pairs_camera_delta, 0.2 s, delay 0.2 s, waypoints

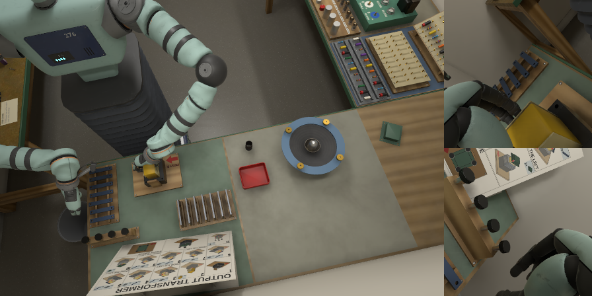R -500 207 966, -27 44 86, 20 90 -39, 11, tips 13 23 105, 13 56 106, 5 37 63. L -281 71 1057, 8 41 91, 98 -19 1, 42, tips 13 -11 105, 17 -65 106, 3 -65 106. Base. Camera 1097, -7 -37 -93

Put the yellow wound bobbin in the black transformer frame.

R: position x=+23 y=+39 z=+51 rotation rx=+0.0 ry=+0.4 rz=-0.5 grip=+1 thumb thumb_x=+0 thumb_y=+0 thumb_z=+0 index index_x=+1 index_y=+0 index_z=+0 middle middle_x=+0 middle_y=+0 middle_z=+0 | L: position x=+0 y=+0 z=-1 rotation rx=-0.3 ry=-0.3 rz=+0.1 grip=+6 thumb thumb_x=+0 thumb_y=+4 thumb_z=+0 index index_x=+0 index_y=-2 index_z=+0 middle middle_x=+0 middle_y=-4 middle_z=+0 | base forward=+0 left=+0 turn_left=+0.0
